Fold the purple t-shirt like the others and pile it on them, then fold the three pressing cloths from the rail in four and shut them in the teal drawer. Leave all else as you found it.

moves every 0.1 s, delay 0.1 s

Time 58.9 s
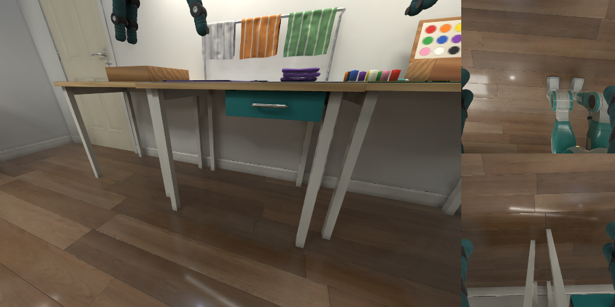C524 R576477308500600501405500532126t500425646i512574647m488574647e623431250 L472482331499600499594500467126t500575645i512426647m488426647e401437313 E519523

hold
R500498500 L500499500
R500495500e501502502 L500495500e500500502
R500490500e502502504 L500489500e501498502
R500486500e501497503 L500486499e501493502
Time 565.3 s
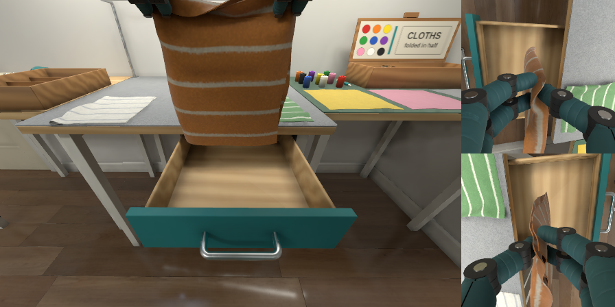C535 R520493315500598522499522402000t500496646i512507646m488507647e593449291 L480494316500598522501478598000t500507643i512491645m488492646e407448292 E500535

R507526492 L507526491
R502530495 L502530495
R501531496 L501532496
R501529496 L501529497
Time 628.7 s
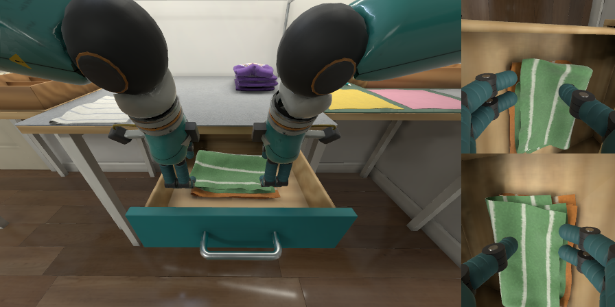C535 R520554318500591541499541409040t500471646i512528647m488528647e593482290 L478553315500591542501458591040t500529645i512472647m488472646e405484289 E500535

R500468506501500499500 L500471511500500500500
R500469507 L500471512501500500500
R500472506501500500500 L500473510
R500475506 L500477508501500500500
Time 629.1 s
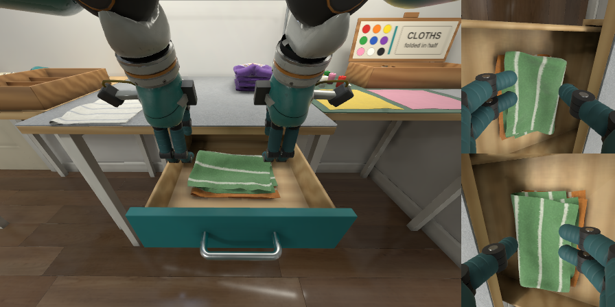C535 R520540321500591542499542409040t500471646i512528647m488528647e594474291 L478540320500590543501457590040t500529645i512472647m488472646e404477290 E500535

R500478505501500500500 L500480507e499485502
R500480504 L500482507501500500500
R500489502 L500489504
R500497501
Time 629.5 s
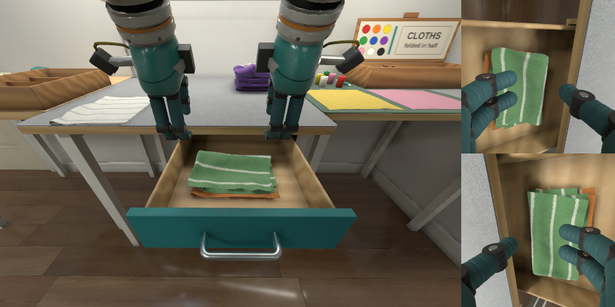C535 R520531323500590544499544410040t500471646i512528647m488528647e595469291 L478532323500590544501456590040t500529645i512472647m488472646e404472291 E500535

hold
hold
B500501500
B500504500
B500508500
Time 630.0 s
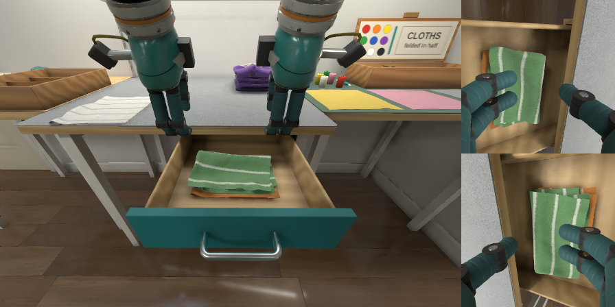C535 R520531323500590543499543410040t500471646i512528647m488528647e594469291 L478532323500590544501456590040t500529645i512472647m488472646e403472291 E500535

B500512500
B500516500
B500520500
B501523500
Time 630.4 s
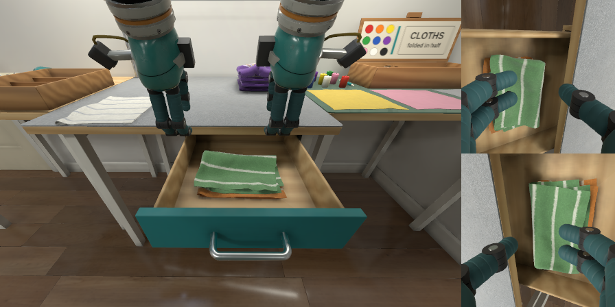C535 R520531323500590543499543410040t500471646i512528647m488528647e593469291 L478532323500590544501456590040t500529645i512472647m488472646e403472291 E500535

B501526500
B500529500
B500532500
B500534500
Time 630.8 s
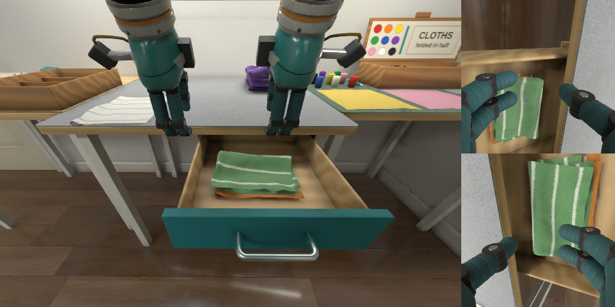C535 R520531323500590543499543410040t500471646i512528647m488528647e593469291 L478532323500590544501456590040t500529645i512472647m488472646e402472291 E500535

B500535500
B500536500
B500537500
B500538500
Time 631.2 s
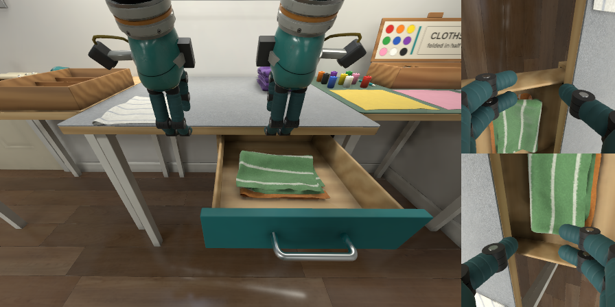C535 R520531323500590543499543410040t500471646i512528647m488528647e592469291 L478532323500590544501456590040t500529645i512472647m488472646e402472291 E500535

B500539500
B500538500
B501537500
B501535500
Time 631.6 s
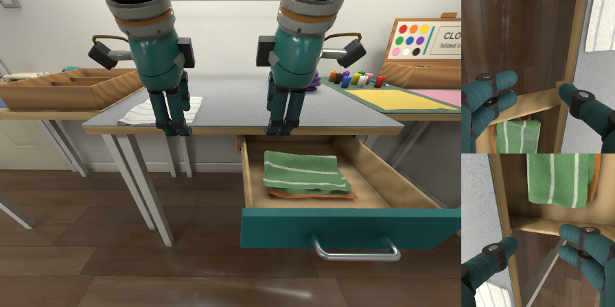C535 R520531323500590543499543410040t500471646i512528647m488528647e593469291 L478532323500590544501456590040t500529645i512472647m488472646e402472291 E500535

B500534500
B500532500
B500529500
B500525500
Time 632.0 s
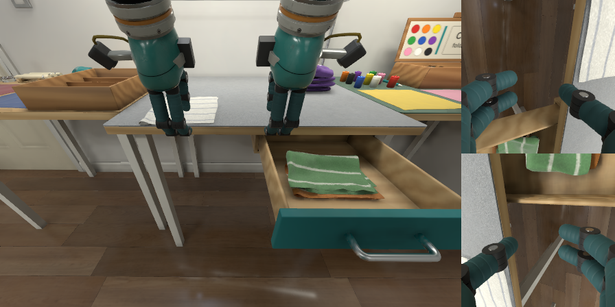C535 R520531323500590543499543410040t500471646i512528647m488528647e593469291 L478532323500590544501456590040t500529645i512472647m488472646e403472291 E500535

B500522500
B500519500
B500516500
B500512500
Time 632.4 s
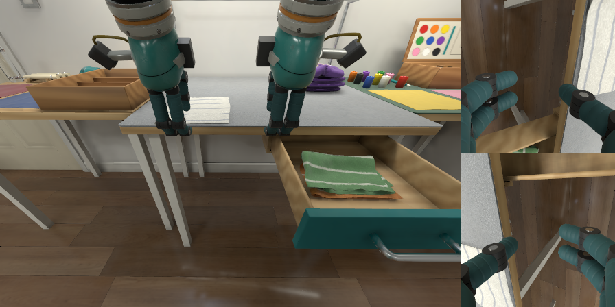C535 R520531323500590543499543410040t500471646i512528647m488528647e594469291 L478532323500590544501456590040t500529645i512472647m488472646e403472291 E500535

B500507500
hold
hold
R495502507501500500500t500498500i500502500m500502500 L496502507501500500500t500503500i500497500m500498500
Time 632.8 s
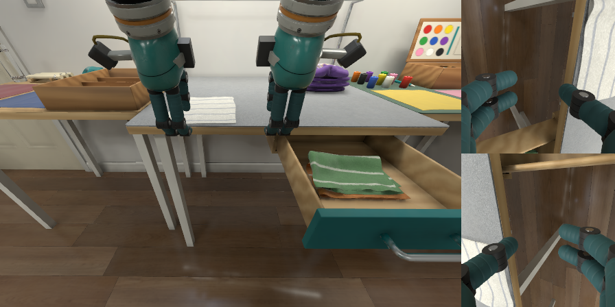C535 R520531323500590543499543410040t500471646i512528647m488528647e595469291 L478532323500590544501456590040t500529645i512472647m488472646e404472291 E500535

R488504514502500500500t500489500i500510500m500510500 L490504514502500500500t500511500i500489500m500489500
R483506519503500500500t500488500i500512500m500512500 L485505518503500500500t500512500i500489500
R482506522504500500500 L484505521504500500500t500509500m500491500
R481507524504500501500 L483506523504500500500
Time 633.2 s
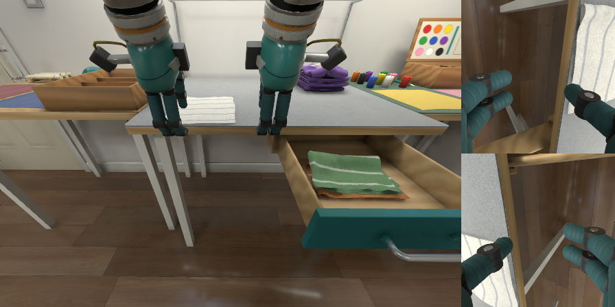C535 R515533329500589546499546411058t500462646i512537647m488537647e588472294 L474534329500588547501453588059t500539645i512463647m488463647e400473288 E500535

R479507526505500501500 L481507525504500500500
R478508527505500500500 L481507526505500500500i500499500
R478508527505500500500 L481507526505500500500
R480507525505500501500 L482507524504500500500e494499496
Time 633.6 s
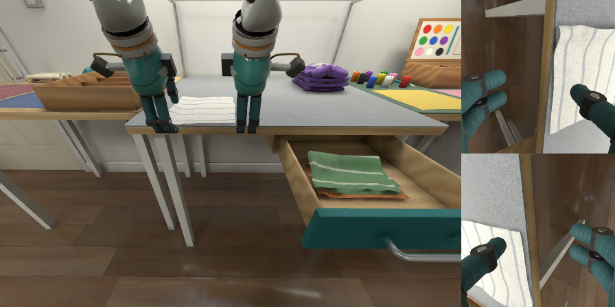C535 R506536341500585552499552415063t500459646i512540647m488540647e577475297 L466537340500585552501448585063t500541645i512461647m488461647e396474285 E500535

R482506522504500501500 L484506522504500500500
R484505520503500500500 L486504519504500500500
R487504516503500500500 L489504515503500500500
R492502509 L494503509
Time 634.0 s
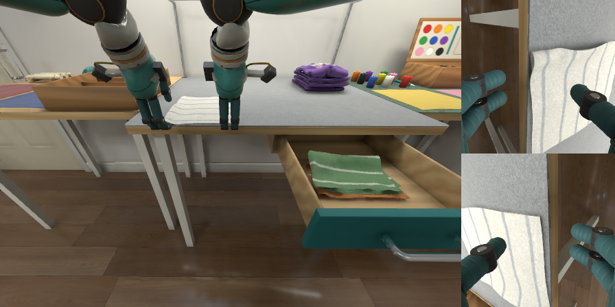C535 R499538350500583556499556417063t500459646i512540647m488540647e569477298 L459539349500582557501443582063t500541645i512460647m488461647e394474284 E500535

L498501503
L500500500
hold
hold
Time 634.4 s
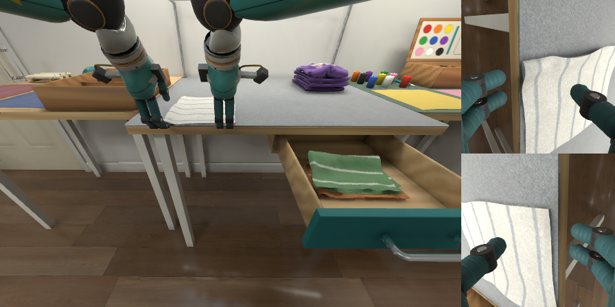C535 R497539352500582557499557418063t500459646i512540647m488540647e568477298 L458540351500582557501443582063t500541645i512460647m488461646e394474284 E500535

hold
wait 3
R500505504 L500505501
R500510507 L500510503
R500514509 L500514504
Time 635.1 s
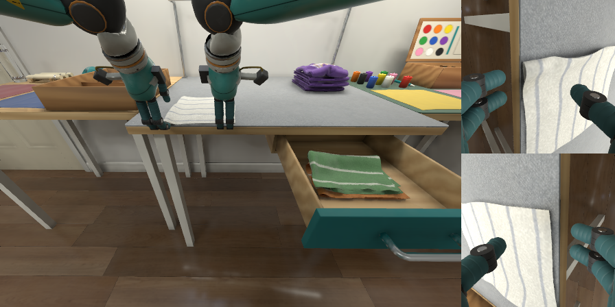C535 R497541353500582557498557418063t500459646i512540647m488540647e568478298 L458542351500582557501443582063t500541645i512460647m488461646e394475284 E500535

R499515509 L500515505
R499516506 L499516504
R500517504 L500517503
R500516502 L500516502
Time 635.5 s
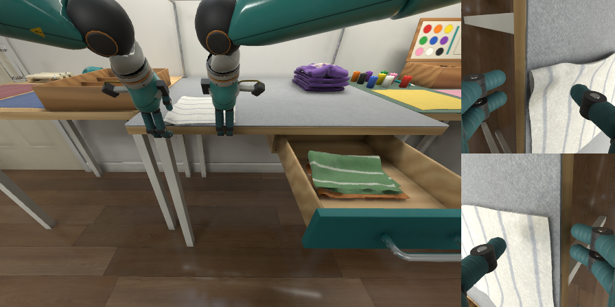C535 R497548356500582557499557418063t500459646i512540647m488540647e565482297 L458549353500582557501443582063t500541645i512460647m488461646e396479284 E500535

R500513502 L500513501
R500507501 L500507501
hold
hold
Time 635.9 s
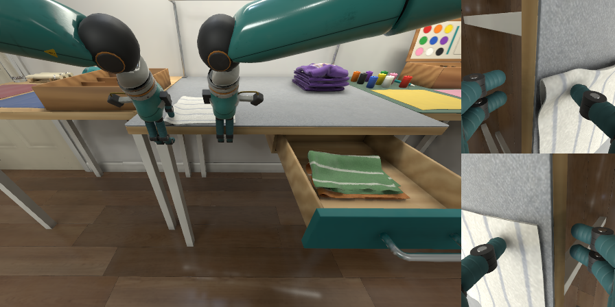C535 R497551357500582557499557418063t500459646i512540647m488540647e565484297 L458552353500582557501443582063t500541645i512460647m488461647e396482284 E500535

hold
R500501500 L500501500
R500502500 L500502500
hold
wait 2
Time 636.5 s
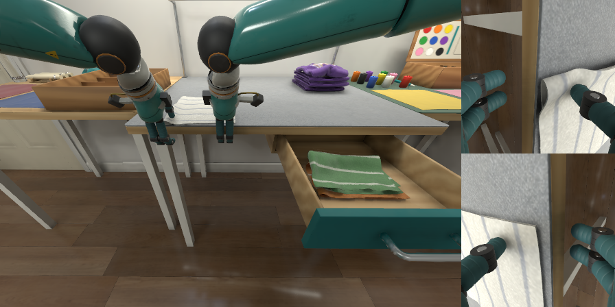C535 R497552357500582557498557418064t500459646i512540647m488540647e565484297 L458553353500582557501443582063t500541645i512460647m488461646e396482284 E500535

R500501500 L500501500
R500502500 L500502500
hold
hold
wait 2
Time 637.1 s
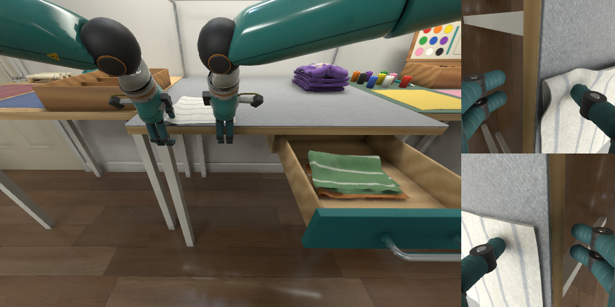C535 R497552357500582557498557418064t500459646i512540647m488540647e565484297 L458553353500582557501443582063t500541645i512460647m488461646e397482284 E500535

R500502500 L500501500
L500502500
R500502501
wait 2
Rt500501500
R500502500t500501499 Lt500499500
R500502499 L500501499
R500502497 L500501498
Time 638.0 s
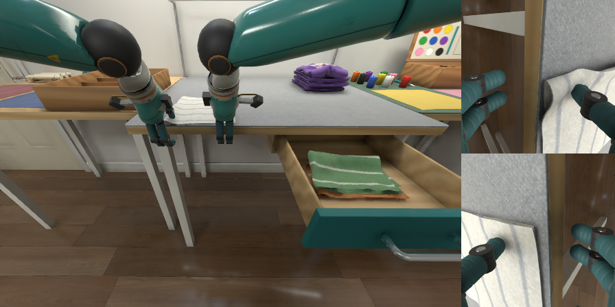C535 R497552357500582558498558418065t500458645i512540647m488540647e565485297 L458553353500582558501442582064t500542645i512460647m488461646e397483284 E500535

R500501496 L500501497e500497500
R500501495t500504500 L500500496t500498500
R500501495 L500500495t500497500
R501501494t500504501 L500501495t500497500
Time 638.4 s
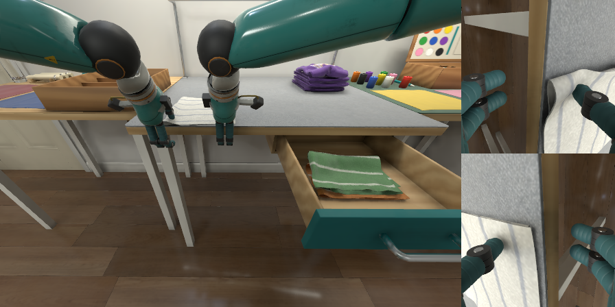C535 R497553355500582558498557418066t500457645i512540647m488540647e565485296 L458554352500582557501443582065t500543645i512460647m488461646e396482284 E500535

R501501494t500505501 L500500495
R500501494 L500500495t500496500
R500501493t500506500 L500500495
R501502492 L500501494
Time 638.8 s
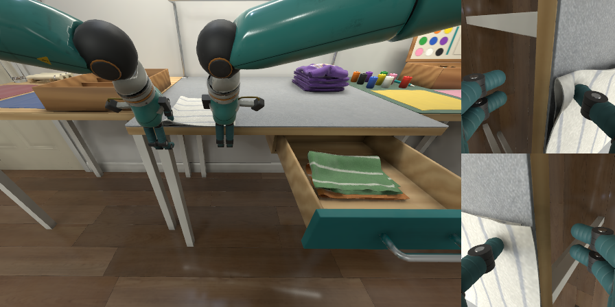C535 R497553352500582558499558418066t500457646i512540647m488540647e566485296 L458554349500582557501443582064t500542646i512460647m488461646e395482283 E500535

R501502493 L500501494t500496500
R500502493t500506500 L500501494
R500502493 L500501495
R501502493t500507499 L500501495
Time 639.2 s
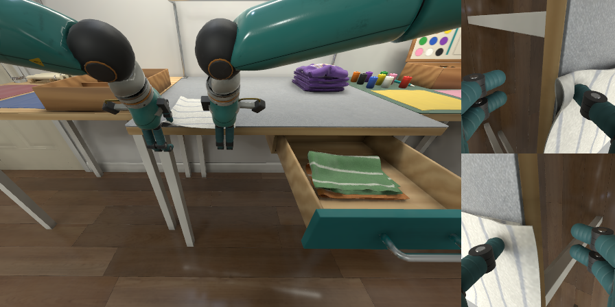C535 R497553350500582558498558418065t500458646i512540647m488540647e567485296 L458554347500582558501442582064t500542646i512460647m488461646e394483282 E500535

R501502494 L500501496
R501502495 L500501496t500495500
R500502495 L500501496
R500502495 L500501496
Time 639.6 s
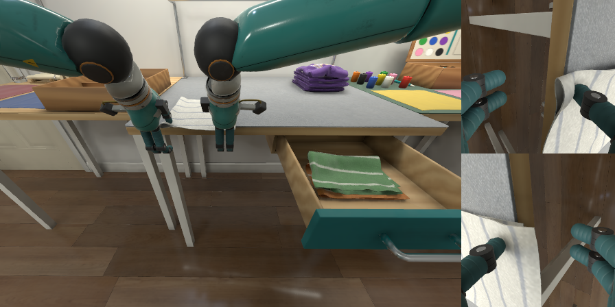C535 R497553348500582558498558418064t500459645i512540647m488540647e568486296 L458554345500582558501442582064t500542646i512460647m488461646e394483282 E500535

hold
hold
hold
hold
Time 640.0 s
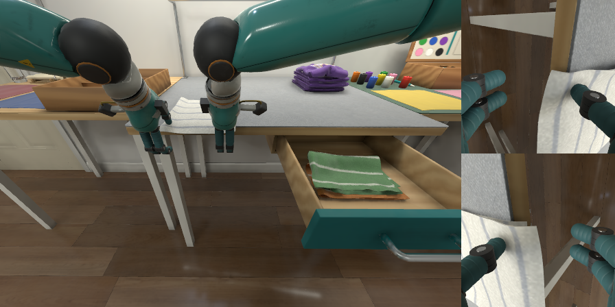C535 R497553347500582558498558418064t500459645i512540647m488540647e568486296 L458554345500582558501442582063t500541646i512460647m488461646e393483282 E500535

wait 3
R500502497 L500501499
R500502496 L500501498t500495499
R500502495 L500501498
R500502496 L500501498t500496499
R500502497t500505500
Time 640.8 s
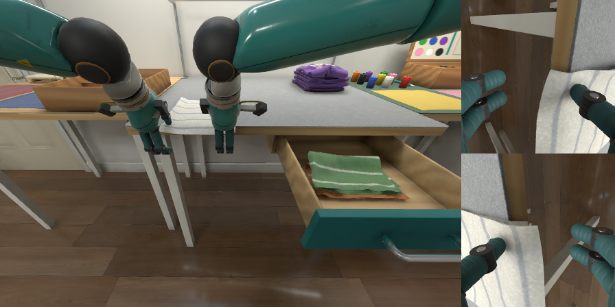C535 R497553345500582558498558418064t500459645i512540647m488540647e568486296 L458554344500582558501442582062t500540645i512460647m488461646e393483282 E500535

hold
hold
hold
R500497501 L500496501t500498500
R500493502 L500492503
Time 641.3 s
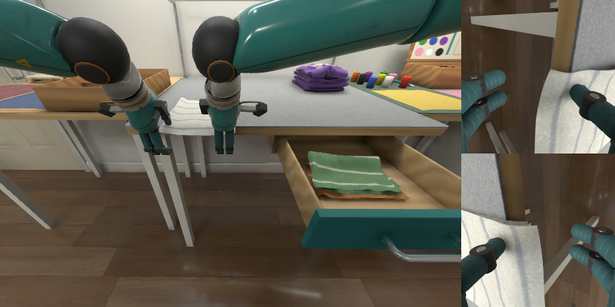C535 R497552345500582558499558418064t500459646i512540647m488540647e568486296 L458554344500582557501443582062t500540645i512460647m488461647e393482282 E500535

R501493507501500500500 L500492507501500500500
R501495512502500500500t500498500 L500495511502500500500t500502501
R501497517502500500500t500496500 L500497516502500500500e505497505
R501498520503500500500 L500498519503500500500e506497506
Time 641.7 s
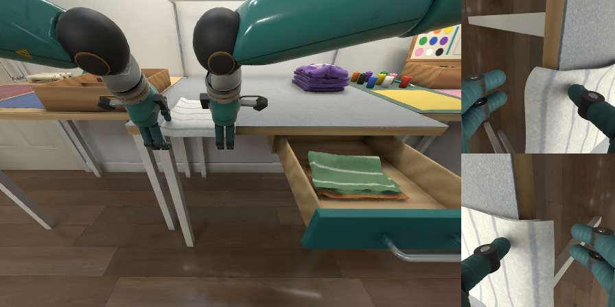C535 R497550349500581559499559419060t500463645i512540647m488540647e568484296 L458551347500581559501441581061t500539645i512460647m488461646e394481283 E500535

R501498518503500500500t500497500 L500498516503500500500t500501500
R500497512504499500500 L500497511504500500500
R499494506505499500500 L500495506505500500500
R500494502506500501500 L500494502505500500500
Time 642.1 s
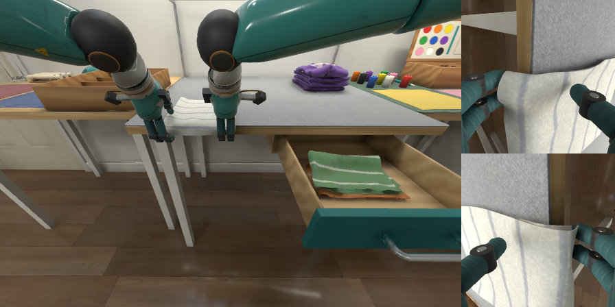C535 R498548355500578563499563422064t500459645i512540647m488540647e567483297 L458549354500578563501437578063t500541646i512460647m488461647e395481284 E500535

R500493500506500501500 L500492500506500500500
R501493499505500500500 L500492500505500500500
R501492500504500500500 L499493500504500500500
R500492500503500500500 L500493499504500500500
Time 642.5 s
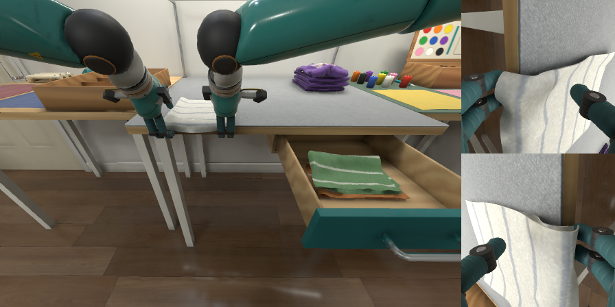C535 R498545356499572569499569428064t500459645i512540647m488540647e569483297 L458546354500573568501432573063t500541646i512460647m488461647e394481283 E500535

R500496500502501500500 L500496499
hold
R499501500500500500500
hold
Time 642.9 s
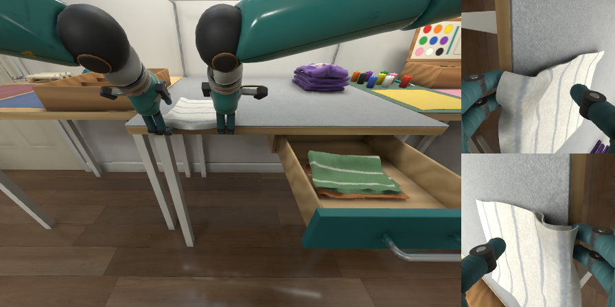C535 R498543356499571571498571429064t500459645i512540647m488540647e568483297 L458544354500571571501429571063t500541646i512460647m488461647e393481282 E500535

R500500500t500496500i500504500m500504500 Lt500504500i500496500m500496500
R500500497 L500500497
R501500494 L500500493i500496500m500496500
R501500492 L500500492
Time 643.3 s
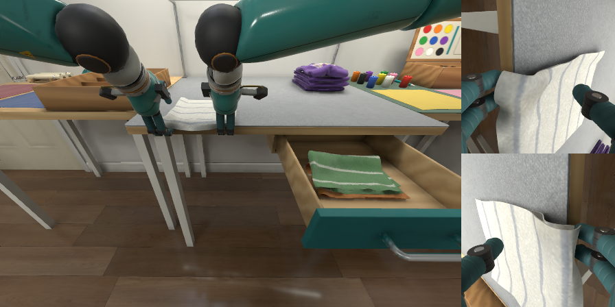C535 R498543355499571571498571429070t500456645i512543647m488543647e569483297 L458544352500571571501429571070t500544646i512457647m488457647e393481282 E500535

R500500491e501497500 L500500492
R499501491 L500500491
R500501491 L500501490
R501506490 L500505490
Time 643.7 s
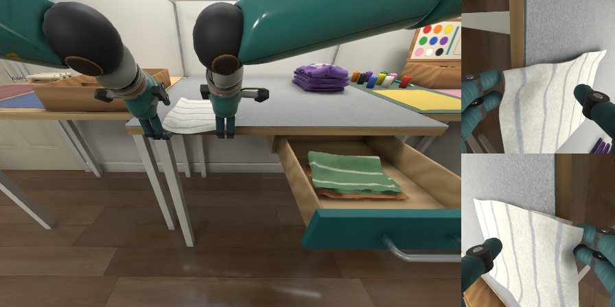C535 R498544351499571571498571429071t500455645i512544647m488543647e570483296 L458544349500571571501429571071t500545646i512456647m488456647e392482281 E500535

R500508491 L500508491
R500510494 L500510494
R500509498 L501510498
R500509501499500500500 L500510501499500500500
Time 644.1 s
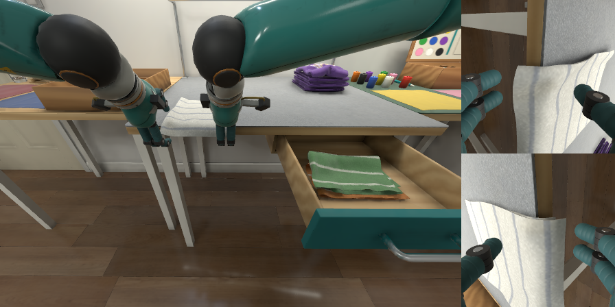C535 R498547348499571571498571429071t500455645i512544647m488543647e570485296 L458548346500571571501429571071t500545646i512456647m488456647e392484280 E500535

R500509502 L500509502
R500508503 L500507504
R500506504499500500500 L500507504499500500500e504500503
R500503503 L500504503
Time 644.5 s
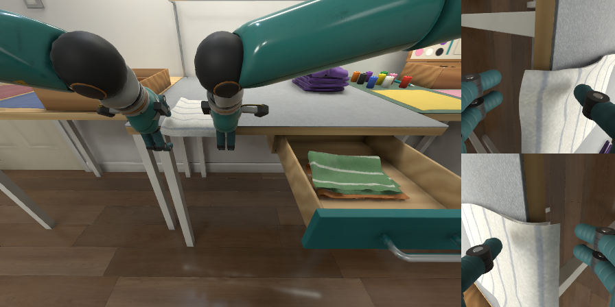C535 R498551349500572570498570428071t500455645i512544647m488543647e569487295 L458552347500572570501430572071t500545646i512456647m488456647e393485280 E500535

hold
hold
hold
R500501502t500494500i500506500m500507500 L500500502t500506500i500494500m500494500
R500501504 L500500504
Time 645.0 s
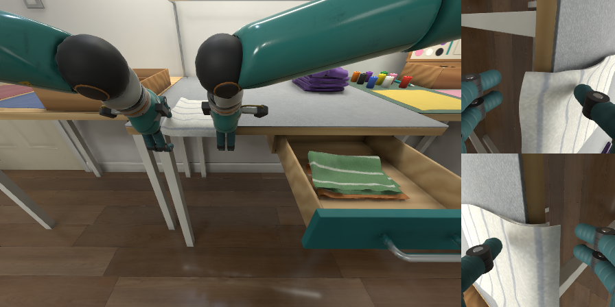C535 R498551350499572569498569428073t500454645i512545647m488545647e569487295 L458552348500572569501431572073t500546646i512455647m488455647e393485281 E500535

R500501505 L500500505
R500501505m500502500 L500500505
R500501505 L500499506t500501500
R499501506t500499500 L500499506m500499500
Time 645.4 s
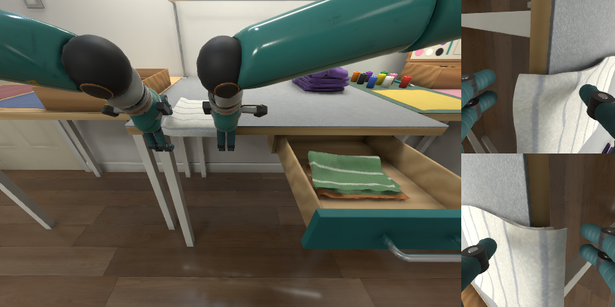C535 R498552352499572569498569428083t500450645i512549647m488550647e568487295 L458552350500572569501431572082t500550646i512451647m488451647e394485281 E500535

R499500507 L500500506
R500500507 L500500506
R500500507 L500499507
R500500508 L500499508
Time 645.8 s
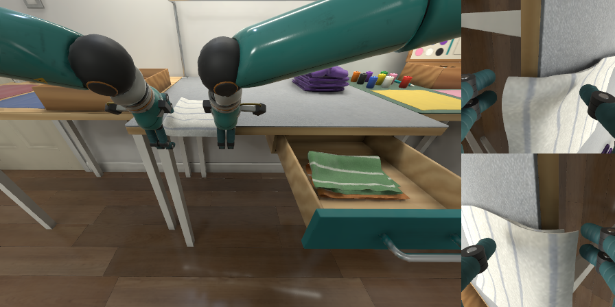C535 R498552355499572569498569428083t500449645i512549647m488550647e567487296 L458552353500572569501431572083t500551646i512451647m488450647e395485282 E500535

R500499509 L500499508
R500499509 L500499506
R500498506 L500499504
R500498503 L500498502
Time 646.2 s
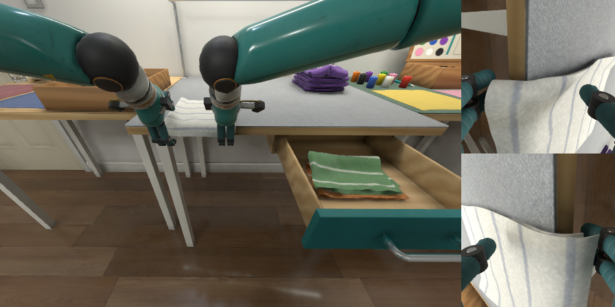C535 R498551358499572569498569428083t500449645i512549647m488550647e566486296 L458551356500572569501431572083t500551646i512451647m488450647e396485283 E500535

R501495501501500500500 L500495501501500500500
R501492500 L500493500
R500490500501500500500 L500491499501500500500
R499490499501500500500 L500491499501500500500
